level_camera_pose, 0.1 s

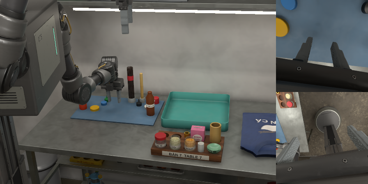R -50 347 1244, 0 100 0, -8 0 -100, 110. L -166 925 1900, 4 100 8, 95 -1 -32, 43. Base. Camera 1004, -2 42 91, 100 5 0
R488587561500600500492500400110 L458731725504600508595499468043 B500500500

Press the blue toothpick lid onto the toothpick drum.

L450734736502600506597500475043
